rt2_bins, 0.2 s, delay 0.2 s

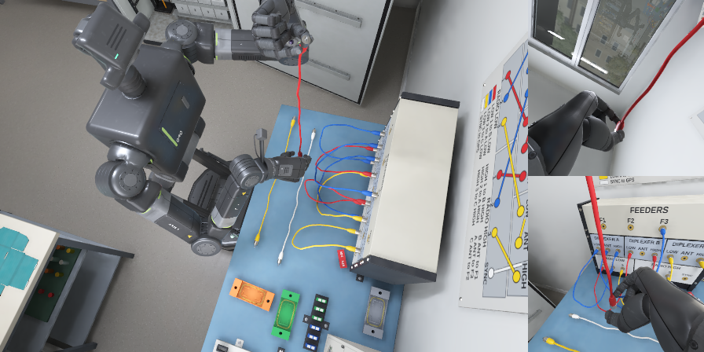R 412 32 229, 0 64 -77, 100 0 0, 15, tips 15 26 124, 15 68 125, 6 44 74, -10 40 66, -22 39 60. L 424 33 709, 79 -45 42, 50 87 0, 2, tips 14 -35 124, 16 -60 126, 6 -45 64, -10 -43 57, -22 -42 52. Base. Camera 529 -346 1150, -21 29 -93, 95 29 -12

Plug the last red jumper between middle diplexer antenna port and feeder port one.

0 128 128 128 128 128 128 236 128 130 128 128 126 128 128 128 128 128 128 128 128 128 128 128 128 128 128 128 128 255 128 128 128 128 128 128 128 128 128 128 128 128 128 128 128 128 128 128
